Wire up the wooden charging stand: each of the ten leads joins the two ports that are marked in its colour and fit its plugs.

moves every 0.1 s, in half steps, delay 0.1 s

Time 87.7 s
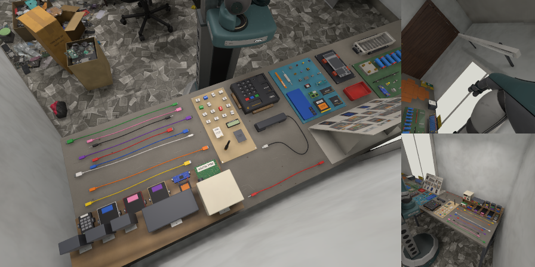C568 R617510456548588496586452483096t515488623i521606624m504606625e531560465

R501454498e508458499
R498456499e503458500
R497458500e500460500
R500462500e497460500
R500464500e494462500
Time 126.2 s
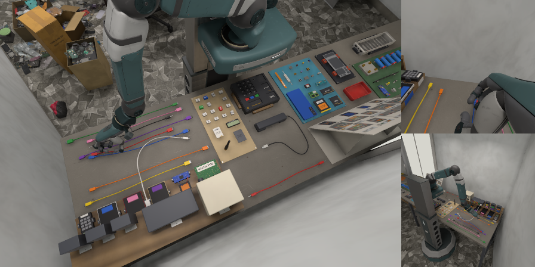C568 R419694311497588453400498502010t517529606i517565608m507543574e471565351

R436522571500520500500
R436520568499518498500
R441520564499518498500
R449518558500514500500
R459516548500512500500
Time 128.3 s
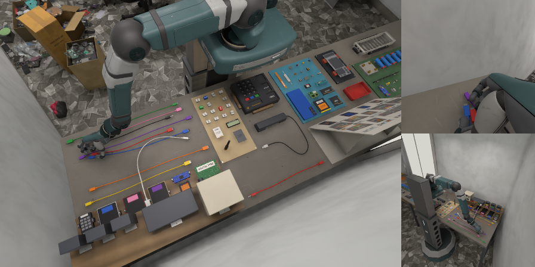C568 R392719310480572434404500529021t516521606i517572607m507543574e462602353

R502516493
R503508488500498500500
R508502481500496500500
R511500474500494500500
R513500470500494500500
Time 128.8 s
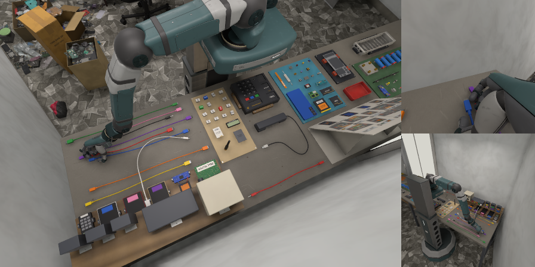C568 R394721306482572433404500527021t516521606i517572607m507543574e463605351

R515502466500494500500
R517502462500492500500
R521502462500492500500m499500500
R525502464500492500500
R526498465498494501500
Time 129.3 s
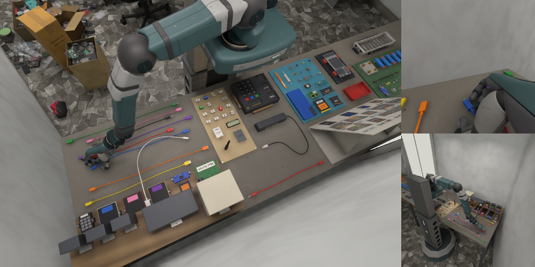C568 R399722296486572432402500520021t516521606i517572607m506543574e465605347

R529498468498494501500
R530500470500494500500
R528500474500494500500m501500500
R523500480500496500500
R514500489
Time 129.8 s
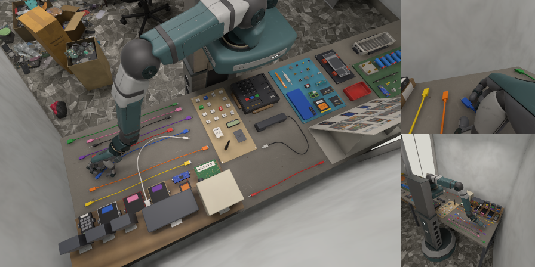C568 R406721289490572431401500515021t516521606i517572607m506543574e468605342

hold
R502500499500500500500
hold
hold
hold
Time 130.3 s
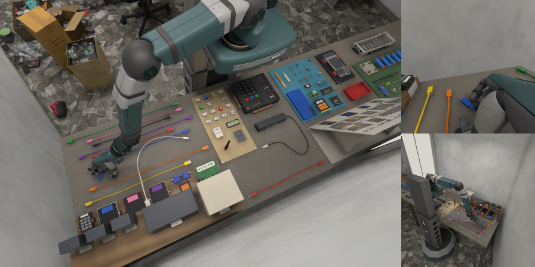C568 R407721289490572431401500514021t516521606i517572607m507543574e468605342

R488500497t501505500i501495500
R478502497
R483502498i500495500
R493500500500500500500i500495500
Rt500501500i500496500
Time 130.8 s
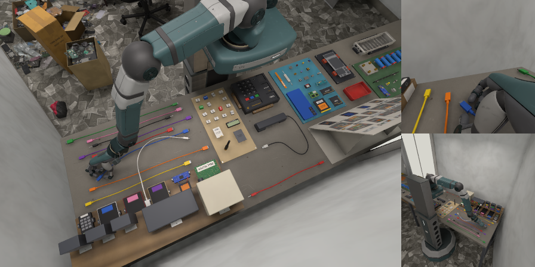C568 R403722288490572431401500515014t517526606i517566607m507543574e468606343

Rt500502500i501495500
Rt500503500i500495500
Rt500504500
Rt500504500i500495500
Rt500504500i500495500
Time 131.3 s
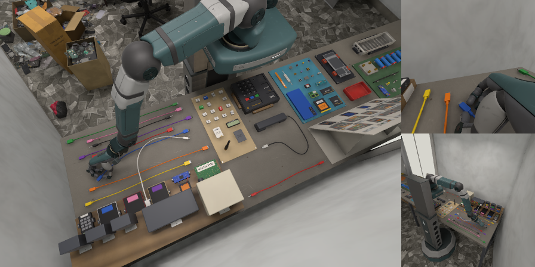C568 R403722288489572431401500515006t517530606i518560608m507543574e468606343

Rt500503500
Rt500501500i500499500
Rt500501499i500498499m500500499
Rt501502498i501497498m500500497
hold
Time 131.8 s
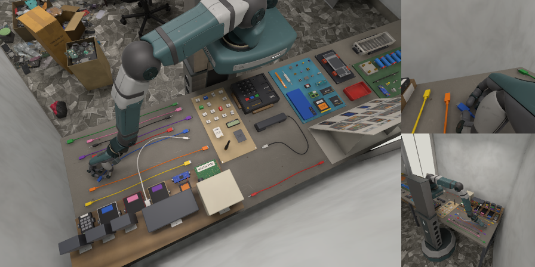C568 R403722288489572431401500515003t517532606i518557608m507543573e468606343

R499498498t501503498i501496498m500500497
R491494494t500503499m500500497
R480490490m500500497
R476500491500502500500i500496499m500500497
R476508491502500499500m500500497
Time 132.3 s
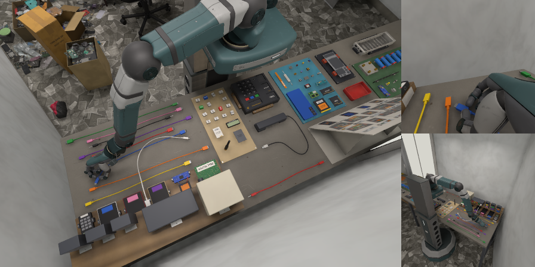C568 R400721287489572431401500515002t518534606i519557608m507544569e468607343

R485508494510494497500m500500497
R493504498520488497500
R498502501526484498500i501496498m500501498
R500502500526482498500
R500502500526480498500
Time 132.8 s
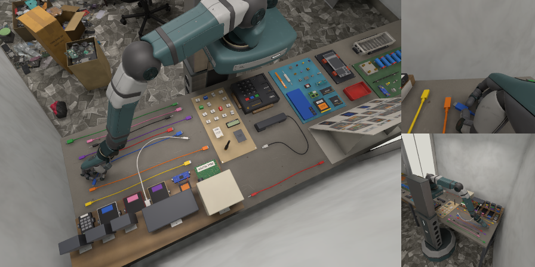C568 R398722286497583444400500505002t519534606i519556608m507544565e467606343

R500502500527478500500
R502502499526478501500
R502504499524478502500
R502506499521478502500
R502508499517482502500
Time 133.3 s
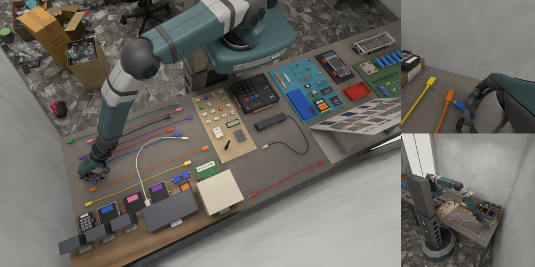C568 R398722287505594465401500485002t519534606i519557608m507545565e468604343

R502508499511488502500
hold
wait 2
Rt498501500
hold
Rt499501500i500498499
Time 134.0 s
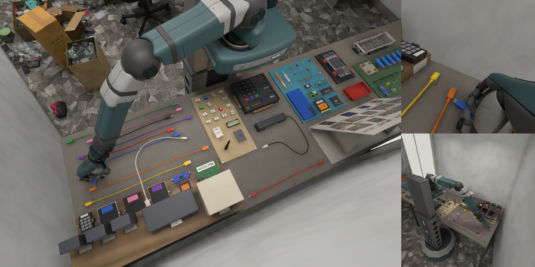C568 R398723287506595470402500479002t519534606i519557608m507545565e468605343

Rt501500500i500499500
Rt500498500i500502500
Rt500495500i500504500
Rt499490500i499511500m500500502
Rt498490501i498512500m500499505
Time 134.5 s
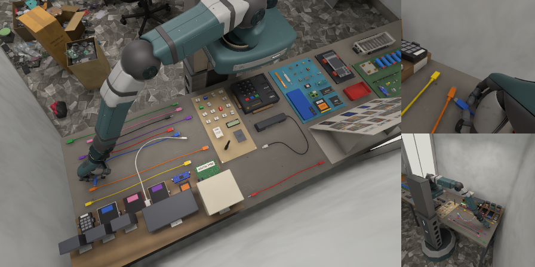C568 R398723287506595470402500479008t519530606i519560607m507545565e468605343

R500502500t498492501i498512500m500500506
Ri498508500m500500506
R502502499497502500500t499500501i499503500m499500505
R505500496494506499500t499505499i501494498m499499502
R505496494492508499500t501514496i503484495m500500498
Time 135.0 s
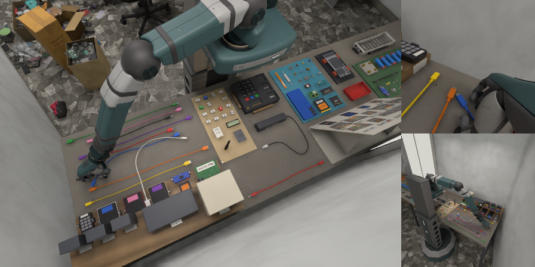C568 R399723287506595468402500481018t517525606i517571607m506544573e468605343

R503492490492508499500t502521492i504478490m500500497
R501492492492506499500i503483493m500500497
Rt499491503i498510505m500500502
Rt499486505i497514507
R500500500500500500500t499487505
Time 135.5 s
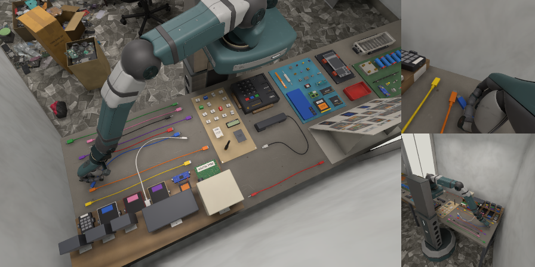C568 R399722285505593463401500486006t517532604i518562606m506544572e468604342

Ri499505502m500500502
R500500500497504500500i500498500
R500500497490508500500t500504499i501494498m500500499
R499500496483514500500t500502499i500498499m500500501
R499500496478518501500t501507498i501495498m500500498
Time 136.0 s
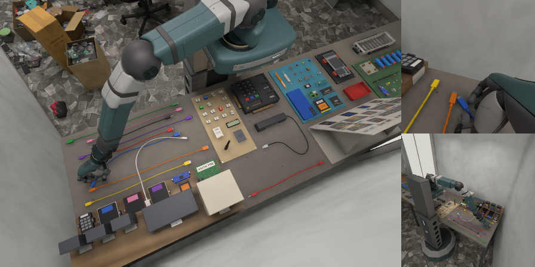C568 R399722284503590456400499492009t517529605i518563606m506544573e468605342

R498500494476518501500t500499501i499502502m500500502
R498502494474518499500m500500501
R498502494476516501500
R499504496480514500500
R498504497484510499500
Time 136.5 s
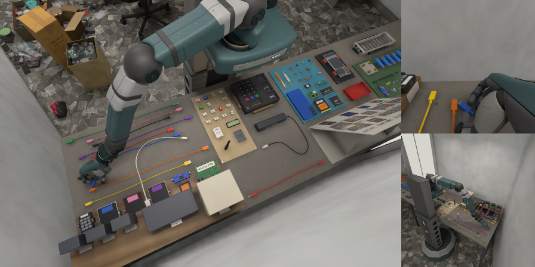C568 R398722282495578438400499508011t517529606i517565608m506543574e469608342

R499506498487508500500
R500506500
R499502498497502500500
Ri500501500
R500502500
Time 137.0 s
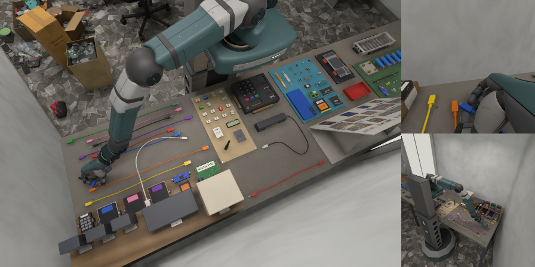C568 R397722281492574434401500512011t517529606i518565608m506543574e469611342

hold
Rt501505500i501495500
R500500500
R500498500
Ri500495500
Ri500495500
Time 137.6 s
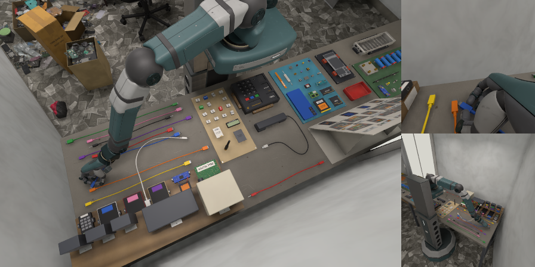C568 R397722281492575434401500512004t518533606i518560608m506543574e469611342

Rt499499500i500495500
Rt500499499i500499499
Rt500502498i500498497m500500497
Ri500499498
Rt500504499i500497499m500500497
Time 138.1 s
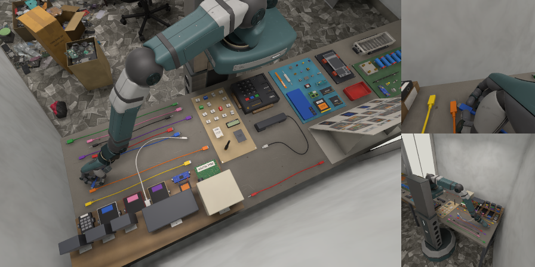C568 R397722281492575434401500512002t518533605i518558607m506544572e469611342

R497498500m500500497
R491492502m500500497
R485490504498502501500i501496498m500500497
R476494505m500500497
R474500505500504500500t501503499m500500497
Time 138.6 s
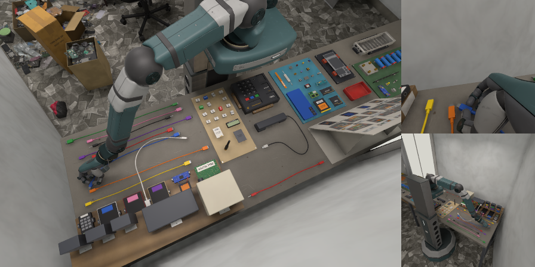C568 R394721282491574434401500513001t518534606i519557608m506544568e468611343

R476506505
R484508505504500499500
R491506502514494499500t500503499m500501498
R497500500522488499500
R500498500524484499500
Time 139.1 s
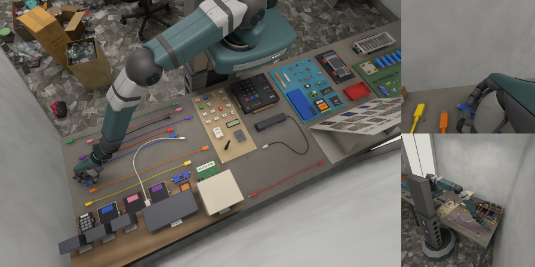C568 R391722283494580440400500509002t518534606i519557608m507544565e468613344

R500498500524482499500
R500500500524480499500
R499500498524480499500
R500502500523480500500
R500502500521480502500
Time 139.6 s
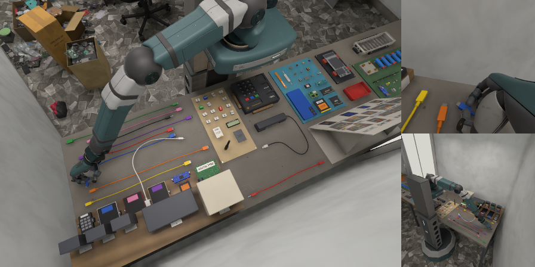C568 R391723283503591460400500491002t518534606i519557608m507545564e468612344

R500504500520480503500
R502506499514484502500
hold
hold
hold
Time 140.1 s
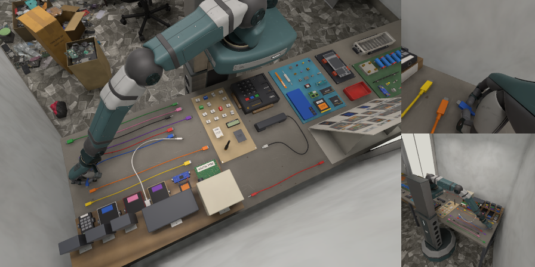C568 R391723284506595470402500480002t518534606i519557607m507545564e468613344

hold
Rt500505498i501494498m500500501
R502500499t501512494i502488494m500500502
R509478496500498500500t502520488i504481488m500500501
R523454490500496503500t502522486i504479485m500500499
R548452481499490506500t503523485
R573466470499486506500i505479484m500500498
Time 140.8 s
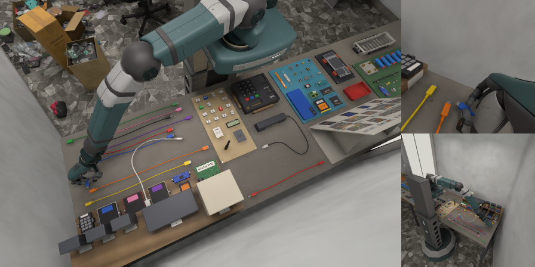C568 R396716282505595470403498476001t518534607i519556608m507545564e469602341

R582482459499484506500
R577494452499482506500
R559502448500486503500
R538508451498490501500
R520508470500494500500
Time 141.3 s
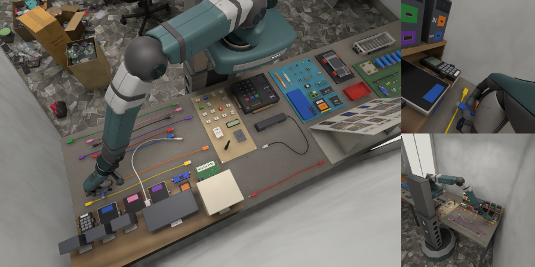C568 R413714270505595470407493464001t518534607i519556608m507545563e475596334

hold
hold
hold
R501498494501496502500
R501496492504492505500
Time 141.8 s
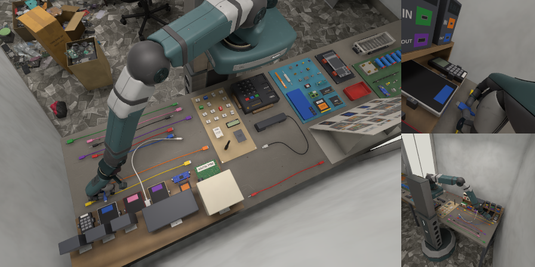C568 R414715268505595471408493462001t518534607i519556608m507545563e475597333

R503496490504490505500
R503496490504492505500
R501498492505492504500
R501498494504494502500
R502498493
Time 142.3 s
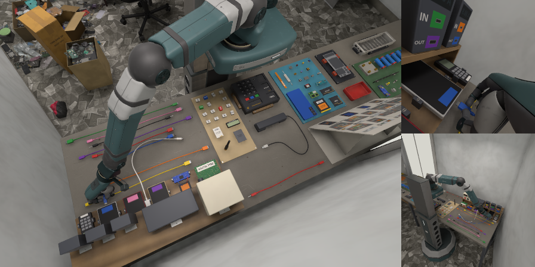C568 R414714266504597475411492455001t518534607i519556608m507545563e476597332

R502500493
R504500495
R504500495
R502502493
R502502493
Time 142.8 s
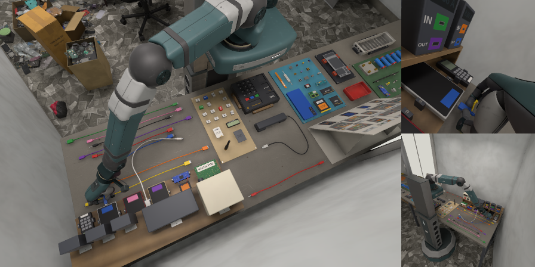C568 R415714265504597475411492455001t519534607i518556608m507545563e476597332

R502502493
hold
hold
R502502493498498501500
R503504490
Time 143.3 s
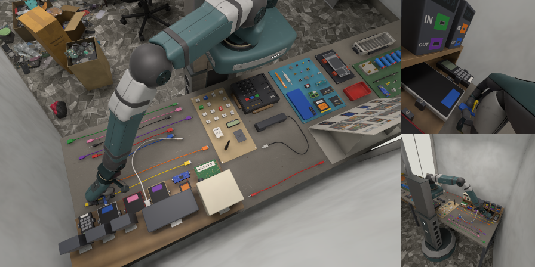C568 R415714265504597474411491455001t518534607i518556608m507545563e477598332

hold
R499502498500500500500
hold
hold
R500500500t501520487i504482488m500501498
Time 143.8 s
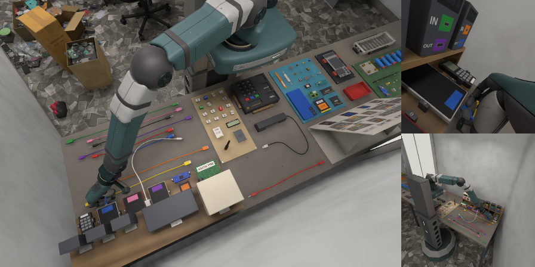C568 R415715263504597474412491454001t519534607i519556608m507544563e477598331

R500502497t501516490i503486491m500501497
Rt500512493i502489494m500501498
Rt500513492i502488493
Rt501516491i503486492m500500501
Rt502517489i503484489
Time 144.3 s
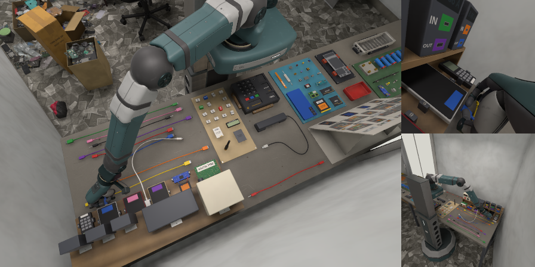C568 R415715263504596474411491454001t517535606i522556609m507546561e477599331

Rt503519488i500482487
Rt504518489i503482487
Rt503515492i503485490
Rt504517490i504484488
Rt504519488i504482487
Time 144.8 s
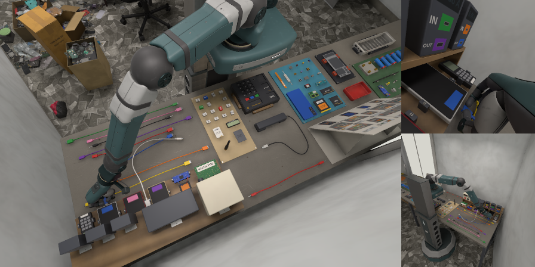C568 R415715263504596474412491454002t517534607i518557609m507546562e477599331

R496498511502502499500t504522485i505479484m500500501
R486496535500508497500t504523484i505478483
R478496564499514496500t504521487i505481486
R476498585498520494500t503517490i503484489m500500499
R478504594497524490500t503513493i503488492m500500498
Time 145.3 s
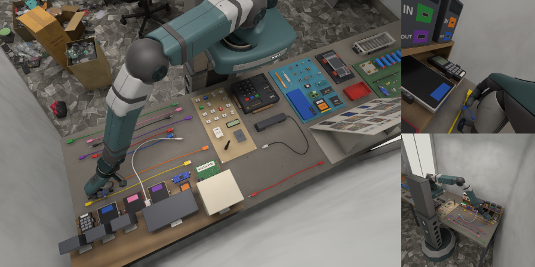C568 R412714276504596473407494463002t517534607i518556609m507546562e473594336

R480510593496526488500t503512493m500500499
R483522580497522490500i502489493
R486538551498514494500t502512493m500500501
R494544525
R497526510500502500500
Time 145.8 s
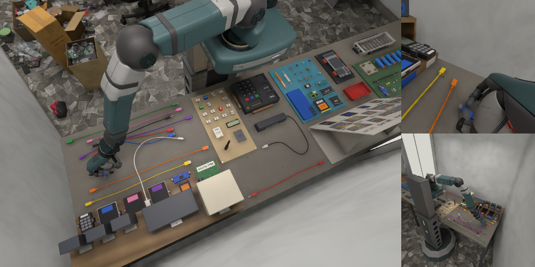C568 R408721292506595470402500479002t519534607i518556608m507546562e468596342

Rt500513492
Rt500516491i503487492
R500504503t501518489i504485490
Rt501520487i504483488
Rt501520488
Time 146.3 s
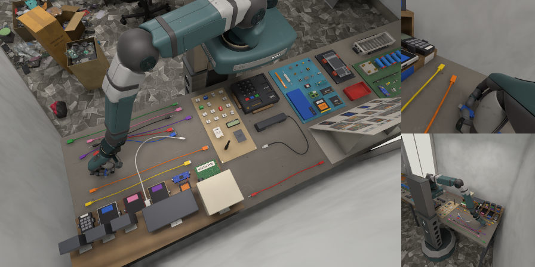C568 R408722292506595469402499479002t520534607i519556608m507546562e468597342

Rt500510495i502492495
Rt500499500i500501500
Rt500497500i500503500
Rt500495501i499505500
Rt498491500i498511500m500499504
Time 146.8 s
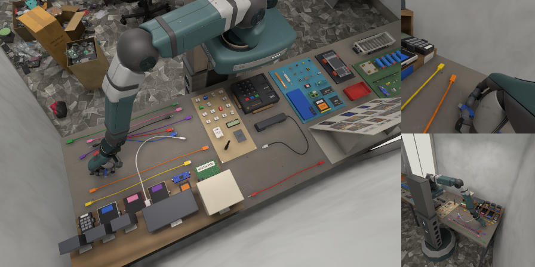C568 R408723293506595470402500479006t520532607i519558608m507546562e468597343

Rt498495500i498508500m500498507
Rt498498499i499505500m500499508
Rm500499507
Rt499501500m500500505
Rm500500504
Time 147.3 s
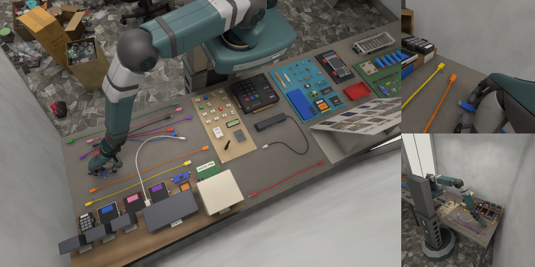C568 R408722293506595470402500479013t518527607i517566608m507543572e468597342

Rt500501500
hold
hold
R493500500504496499500t500505500i500495500
R488502501507494500500i501495500
R491502502506496501500i501495500
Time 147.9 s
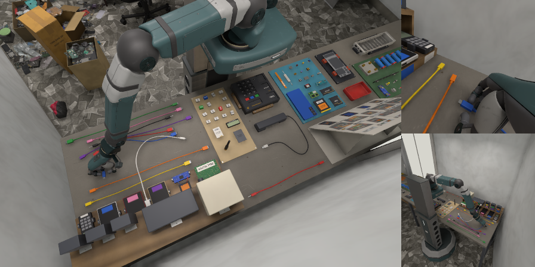C568 R407722293507596472403500478009t517530607i518564608m507544574e468598343

R497502500501498502500i501495500
R500500500t500501500i500495500
Rt500501500i500495500
Rt500503500i500495500
Rt500500499i500499499
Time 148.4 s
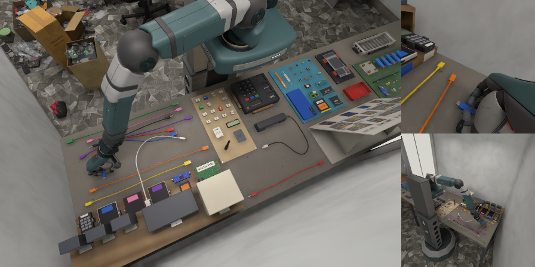C568 R406723293506596473403500476003t517533607i518558608m507544574e468598343

Rt501502498i501497498m500500498
Ri501497497m500500497
R507496502t501504498i501496498
R515490506t500503499m500500497
R522492509m500500497
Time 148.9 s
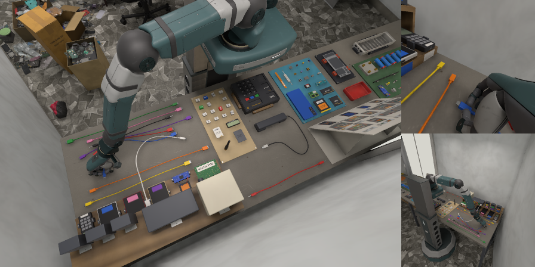C568 R407722293507596473403500476002t518534606i519557608m507544571e468596343

R527498510500498500500m500500497
R526506511m500500497
R522508509
R512510506m500500497
R504508502
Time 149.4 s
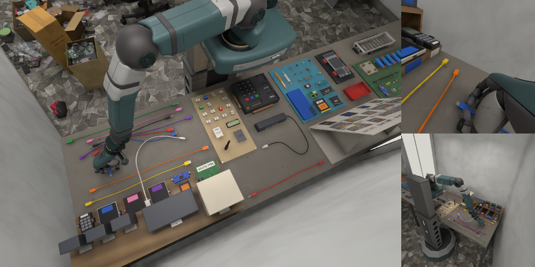C568 R413723296507596473403500475002t518534606i519557608m507544567e468594342

R501506502
hold
hold
Rt500508496i501491495
R502502499t501515492i503484491m500500501
R501480492500498500500t503522487i505479485m500501500
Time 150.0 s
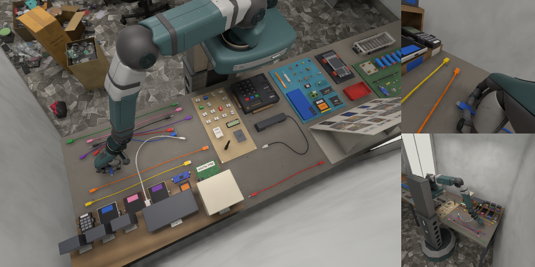C568 R413723296506596473403500475001t518534606i518557608m507544565e468594342

R499456478m500501499
R493454450498494504500t503523486i505478484m500501498
R492468423496490505500t503523485
R494484409496488505500i505478483m500500498
R500492410496488505500
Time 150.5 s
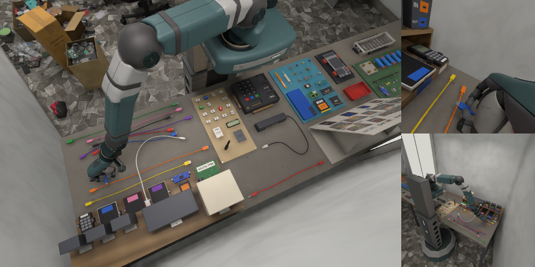C568 R412714281506596471405496468002t518534607i519556609m507545564e472592338

R509500426496488505500
R515508444497492502500
R510506467498496501500
R504502489500498500500
hold
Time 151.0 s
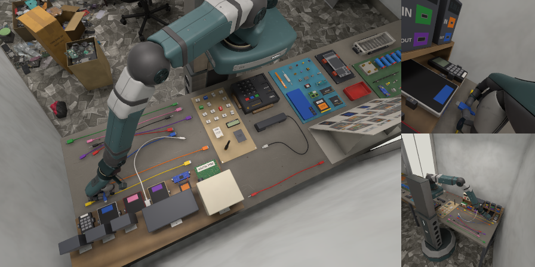C568 R414715268506595471408494462001t518534607i519556609m507545563e475597333

hold
R504500492500498500500
R505498484502498499500
R505498486
R504500492
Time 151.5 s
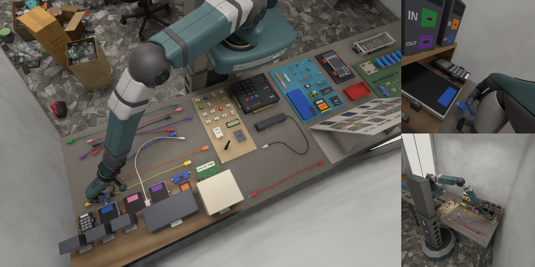C568 R415715266507595471408495461001t518534607i519556609m507545563e476598332

R504500495500500500500
R502500493
R502500493
R502500493500500500500
hold
